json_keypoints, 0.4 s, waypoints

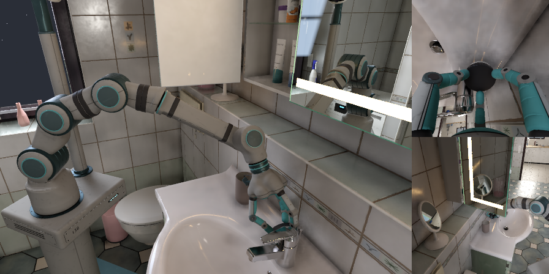R 785 163 921, 45 -19 -87, 83 45 33, 60, tips 0 -38 177, 34 20 178, -36 20 179. Camera 816 -493 1500, -36 84 -41, 92 38 -2
{"arm": {"points": [730.9, 184.8, 1026.0, 752.3, 144.7, 908.0, 818.2, 180.6, 934.6], "thumb": [0.0, -38.1, 177.3], "index": [34.0, 19.9, 177.5], "middle": [-36.3, 19.8, 178.6]}}

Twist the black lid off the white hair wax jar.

{"arm": {"points": [733.0, 180.4, 1000.1, 762.1, 138.2, 886.8, 811.4, 177.2, 903.6], "thumb": [0.0, -19.0, 169.9], "index": [9.1, 5.6, 165.5], "middle": [-9.1, 5.2, 165.3]}}
